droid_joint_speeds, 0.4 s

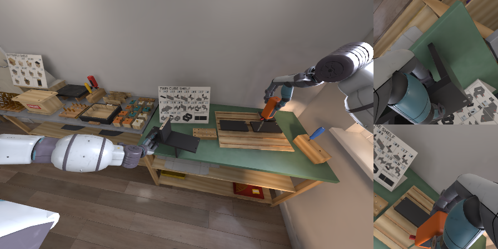R joints 69 61 -44 113 64 -78 28, 677 -303 411, 2 0 -100, 97 25 2, 35, tips 11 30 152, 31 82 154, 7 88 155. L joints 77 67 -113 121 -12 -45 -80, 609 300 125, 98 -18 0, 0 0 100, 10, tips 22 -40 153, 29 -70 155, 6 -70 154. Torso joints 553. Base. Camera 129 13 756, 70 12 -71, 17 -99 0

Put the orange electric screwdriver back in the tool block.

[-0.20, 0.28, 0.11, -0.23, 0.19, 0.29, -0.36, 0.83, 0.000, 0.000, 0.000, 0.000, 0.000, 0.000, 0.000, 0.000, 0.000, 0.00, 0.00, 0.00, 0.00, 0.00, 0.00, 0.00, 1.00, 0.000, 0.000, 0.000, 0.000, 0.000, 0.000, 0.000, 0.000, 0.000, 0.000, 0.000, 0.000, 0.000]
